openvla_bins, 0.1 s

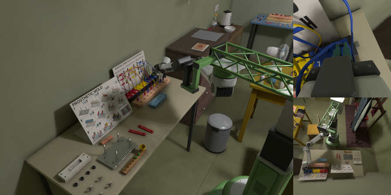R 63 -213 2120, -44 38 82, 72 -40 57, 11. Base. Camera 1086, -1 -82 -57

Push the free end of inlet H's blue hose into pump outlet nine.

129 128 126 128 128 128 71 128 128 128
